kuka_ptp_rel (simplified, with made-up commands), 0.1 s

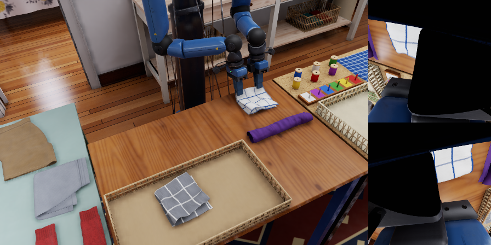R joints -49 -5 107 -9 -92 -42, 338 36 40, 25 4 -97, 97 -1 25, 5. L joints -19 -20 121 -5 -87 -71, 337 141 40, 25 0 -97, -97 0 -25, 4. Torso joints 717. Base. Camera 1209 -550 872, -68 24 -70, 40 91 -7

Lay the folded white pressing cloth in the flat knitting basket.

R: PTP_REL {A1 -0.05, A2 0.07, A3 0.62, A4 -0.47, A5 -0.32, A6 -0.37}
R: GRIP(0.0)
L: PTP_REL {A1 0.15, A2 -0.01, A3 0.80, A4 -0.02, A5 -0.19, A6 -0.17}
L: GRIP(0.0)
